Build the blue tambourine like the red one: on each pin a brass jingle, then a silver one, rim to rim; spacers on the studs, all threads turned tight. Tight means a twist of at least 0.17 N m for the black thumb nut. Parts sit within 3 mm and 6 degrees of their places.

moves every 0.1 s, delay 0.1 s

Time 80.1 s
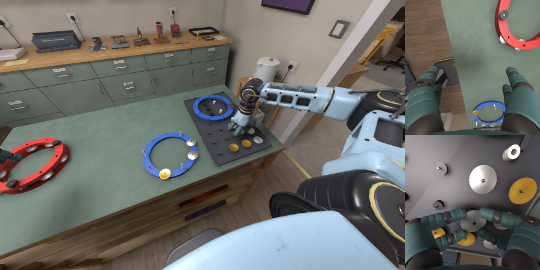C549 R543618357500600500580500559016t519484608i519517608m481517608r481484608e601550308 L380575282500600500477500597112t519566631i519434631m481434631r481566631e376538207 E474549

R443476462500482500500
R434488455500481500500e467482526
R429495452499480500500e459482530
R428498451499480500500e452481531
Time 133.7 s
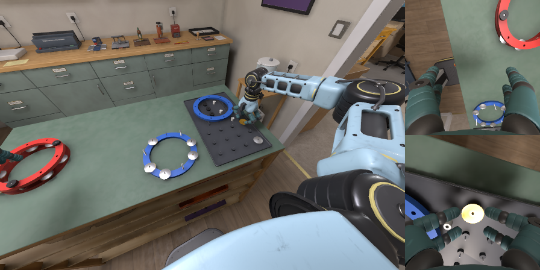C549 R553619377500600500559500419035t519475610i519526610m481526610r481474610e594549314 L380575282500600500477500597112t519566631i519434631m481434631r481566631e376538207 E474549

R500512499
hold
hold
hold
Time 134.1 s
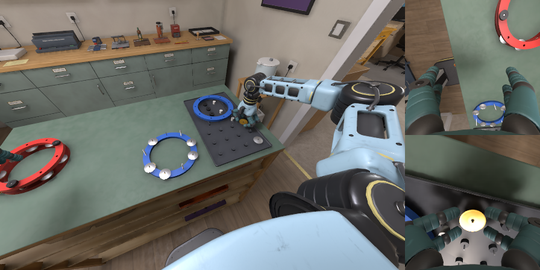C549 R553624377500600500559500419035t519475610i519526610m481526610r481474610e593550315 L380575282500600500477500597112t519566631i519434631m481434631r481566631e376538207 E474549

hold
Rt500504499i500496499m500496499r500503499
hold
Rt500504499r500503499
Rt500505500i500495500m500495500r500506500
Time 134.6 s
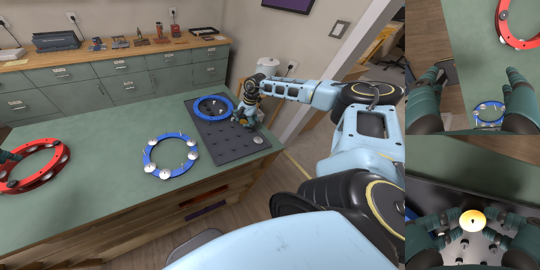C549 R553624377500600500559500419028t519478609i519523609m481523609r481477609e593550315 L380575282500600500477500597112t519566631i519434631m481434631r481566631e376538207 E474549

Rt500505500i500495500m500495500r500505500
Rt500505500i500495500m500495500r500505500
Rt500505500i500495500m500495500r500505500
Rt500500499i500499499m500499499r500502499
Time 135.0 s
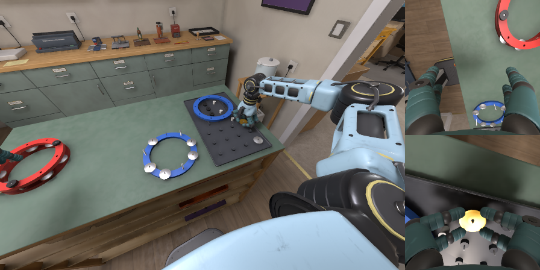C549 R553624377500600500559500419018t519483609i519518609m481518610r481482610e593550315 L380575282500600500477500597112t519566631i519434631m481434631r481566631e376538207 E474549

Rt500501498i500497497m500496497r500503497
Rt500501498i500497497r500503497
R501499499t500503499i500496498m500495498r500504498
R501497499m500497499
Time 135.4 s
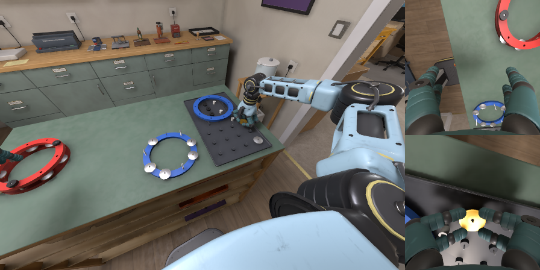C549 R553624377500600500559500419015t519484607i519515607m481515607r481485607e593550315 L380575282500600500477500597112t519566631i519434631m481434631r481566631e376538207 E474549

R501493499i500497499m500497499r500503499
R500488499t500502500
R500482499t500503499i500496499m500497499r500504499
R500477499
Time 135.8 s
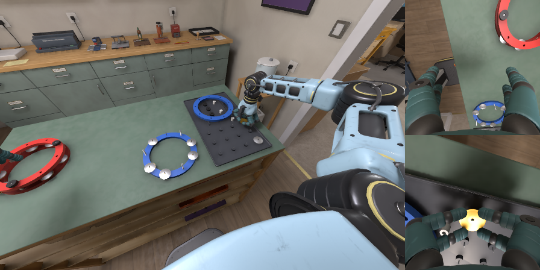C549 R553622377500600500559500419014t519485608i519515608m481515608r481485608e593549314 L380575282500600500477500597112t519566631i519434631m481434631r481566631e376538207 E474549

R489472496500502500500
R468468492500505500500e489487507
R445471487500508500500e479485514
R428480482500509500500e468483520
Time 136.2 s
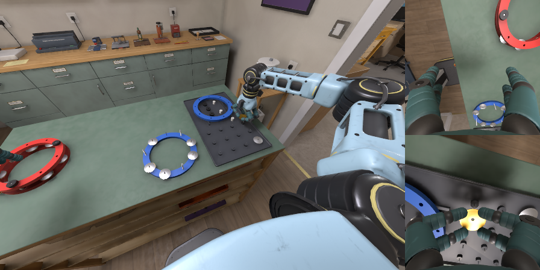C549 R547613376500600500557500418014t519485608i519515608m481515608r481485608e593547314 L380575282500600500477500597112t519566631i519434631m481434631r481566631e376538207 E474549

R419490480500509500500
R415496478500510501500
R414499478499510501500
R413499477499510501500
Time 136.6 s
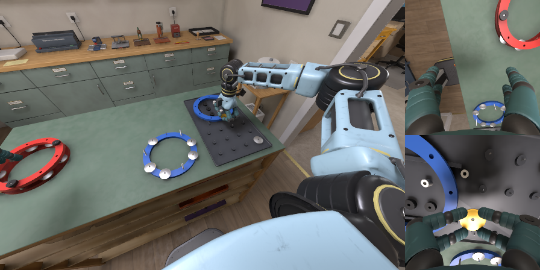C549 R520609370501600500547500411014t519485608i519515608m481515608r481485608e579542323 L380575282500600500477500597112t519566631i519434631m481434631r481566631e377538207 E474549

R412499478500510501500
R412500478500510501500
R412500478500510501500
R413500478500509501500e425500505
